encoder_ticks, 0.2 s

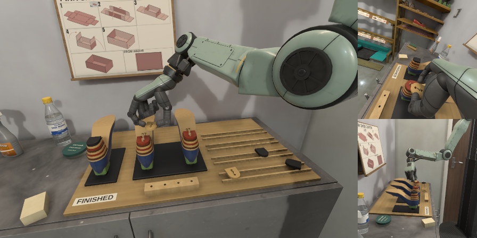R joints 0 21 78 38 -87 -48, 606 146 174, -22 16 -96, 57 82 0, 19, tips 23 29 130, 23 80 131, 8 54 76, -14 51 67. Torso joints 827. Base. Camera 144 282 423, 80 -41 -43, -47 -88 -5
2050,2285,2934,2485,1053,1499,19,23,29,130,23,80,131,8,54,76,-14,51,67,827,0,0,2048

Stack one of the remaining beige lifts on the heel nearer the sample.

2017,2326,2858,2493,1029,1405,4,22,38,126,24,70,127,8,54,76,-14,51,67,827,0,0,2048
